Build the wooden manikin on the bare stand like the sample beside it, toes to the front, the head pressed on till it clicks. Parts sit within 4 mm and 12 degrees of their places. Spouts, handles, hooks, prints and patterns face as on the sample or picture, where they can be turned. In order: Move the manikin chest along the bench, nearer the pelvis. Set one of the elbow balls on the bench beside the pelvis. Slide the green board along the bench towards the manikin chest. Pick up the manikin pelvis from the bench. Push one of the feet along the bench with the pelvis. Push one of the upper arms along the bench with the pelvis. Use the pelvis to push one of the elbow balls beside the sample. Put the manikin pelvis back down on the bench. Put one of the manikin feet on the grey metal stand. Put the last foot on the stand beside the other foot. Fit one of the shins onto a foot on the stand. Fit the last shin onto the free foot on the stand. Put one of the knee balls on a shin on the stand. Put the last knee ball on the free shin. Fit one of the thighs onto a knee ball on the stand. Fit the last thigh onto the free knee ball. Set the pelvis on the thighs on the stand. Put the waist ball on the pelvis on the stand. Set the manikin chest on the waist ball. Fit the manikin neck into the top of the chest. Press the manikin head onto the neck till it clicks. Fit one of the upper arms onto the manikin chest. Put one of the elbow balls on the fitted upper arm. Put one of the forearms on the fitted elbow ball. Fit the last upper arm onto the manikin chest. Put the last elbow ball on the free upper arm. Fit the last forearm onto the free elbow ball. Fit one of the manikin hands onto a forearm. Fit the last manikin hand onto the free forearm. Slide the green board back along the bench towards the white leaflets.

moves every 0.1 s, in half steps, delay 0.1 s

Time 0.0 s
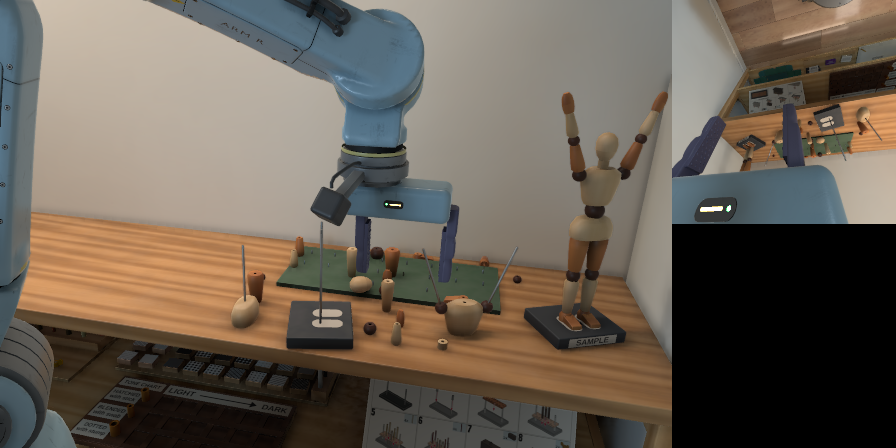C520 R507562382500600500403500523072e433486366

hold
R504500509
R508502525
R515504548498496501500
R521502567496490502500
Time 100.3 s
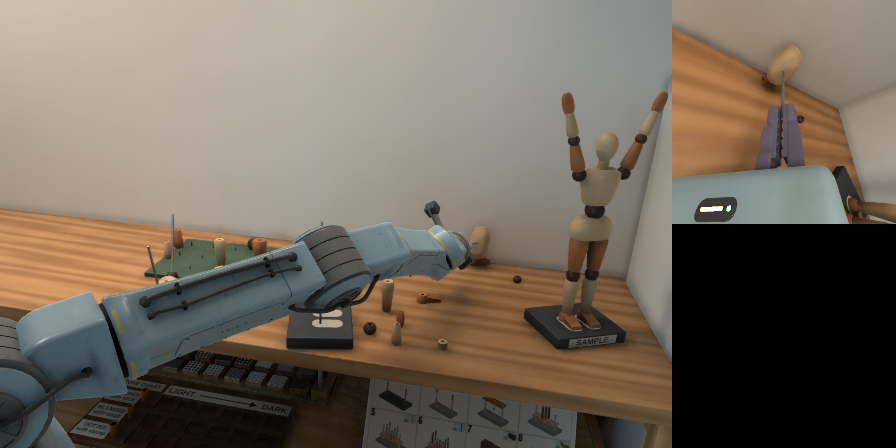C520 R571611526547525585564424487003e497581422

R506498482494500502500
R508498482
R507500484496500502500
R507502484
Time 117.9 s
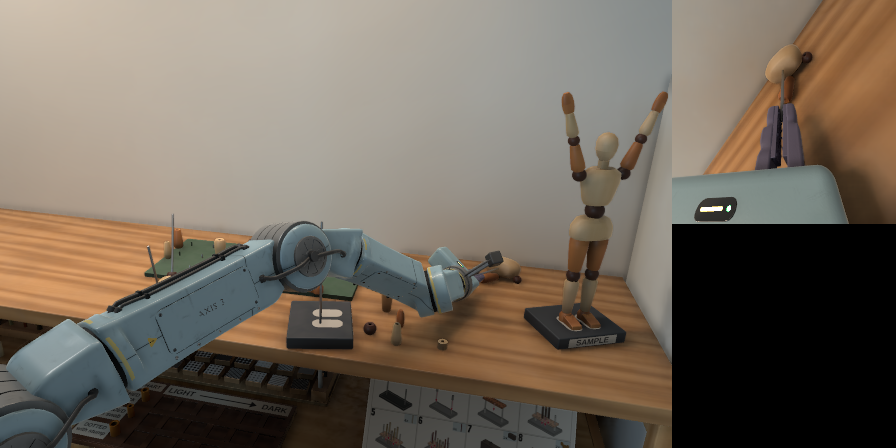C520 R576624515563518575559551438003e483582435

R490500487502496499500
R492500486502496499500
R491500484500496500500
R493498483
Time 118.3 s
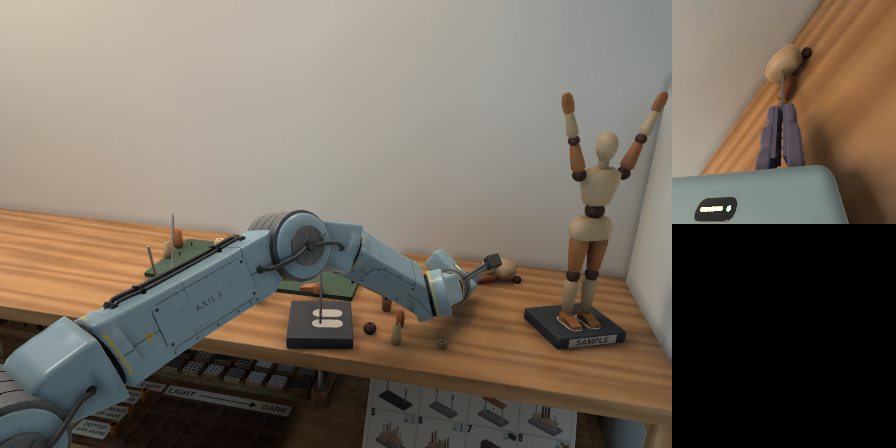C520 R574624512561518577561552440003e483578434

R496500484500496500500
R497502486
R497500488500496500500
R499498492
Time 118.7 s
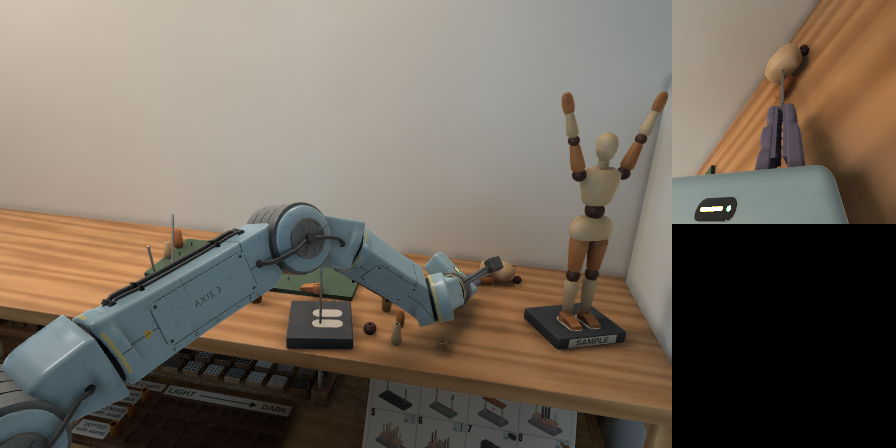C520 R573625509559518579562552441003e483574433

R502498495
R501500497502500499500
R499500498
hold
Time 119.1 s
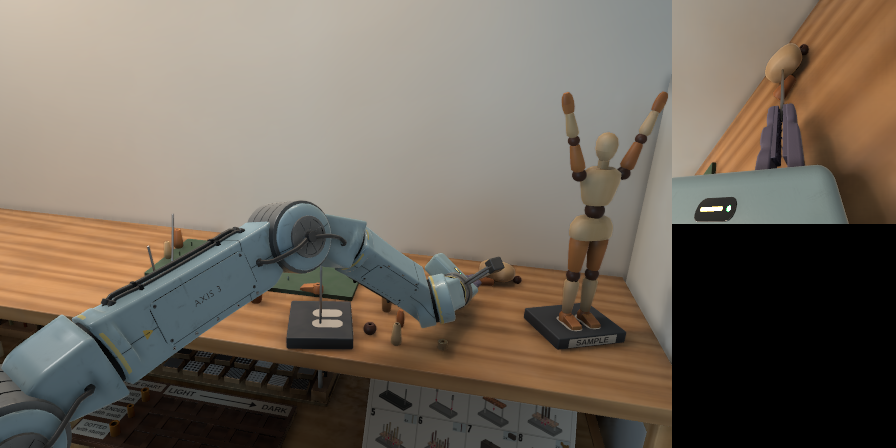C520 R573624508558518579563552442003e483573432

hold
R501500502500498500500
R500500504500496500500
R500498504500494500500
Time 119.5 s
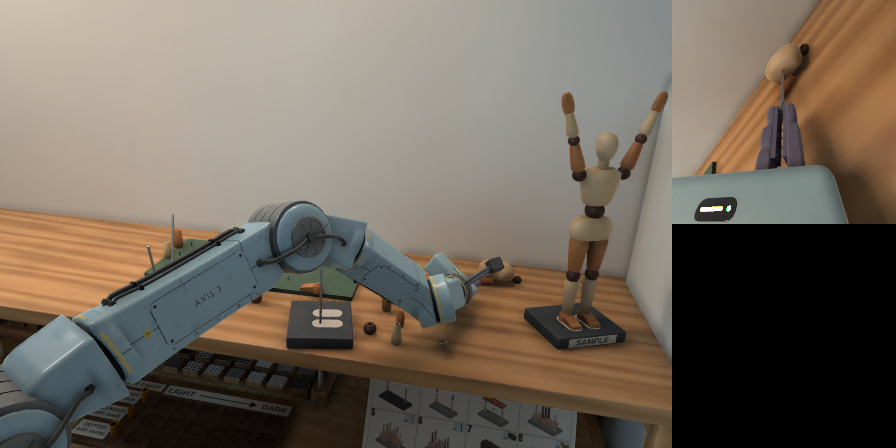C520 R573624508557518580564552443003e483573432

R499498507499492498500
R499498507499490498500
R496498506498486501500
R497496497498484501500
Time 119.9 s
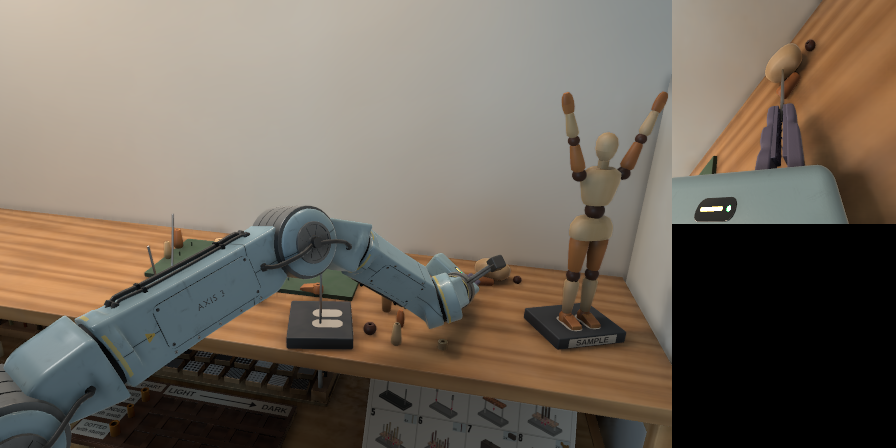C520 R572624510552519583568551447003e485575431

R499496487500484500500
R497498482500488500500
R495498476500490500500
R495498476500492500500
